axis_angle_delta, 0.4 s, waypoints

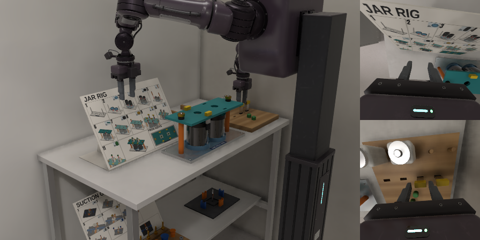R 453 -457 64, 0 0 -100, 0 -100 0, 45. L 521 266 243, 0 0 -100, 0 -100 0, 42. Base. Camera -578 1242 653, 61 -72 -33, -76 -65 0

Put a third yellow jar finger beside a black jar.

right position: 0.0 0.1 -0.9; rotation: -0.09 -0.99 -0.07 0.1
left position: 0.0 0.0 0.0; rotation: -0.35 -0.94 0.05 0.1
base: 0.0 0.0 0.0
